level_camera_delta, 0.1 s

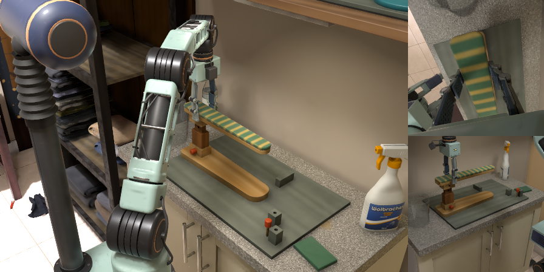R -4 667 1277, 2 100 -1, 77 -1 63, 56. Base. Camera 865, 0 51 86, 100 1 0

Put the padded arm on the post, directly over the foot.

R500507500499500499490
